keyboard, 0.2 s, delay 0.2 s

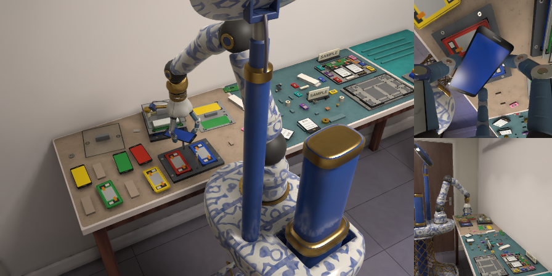R -128 916 1130, -1 100 0, 44 1 90, 70, tips 0 -44 147, 37 21 147, -37 21 146. Base. Camera 1046, -2 64 77, 100 4 0

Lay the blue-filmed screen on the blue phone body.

> d30 f18 w5 e13 x15
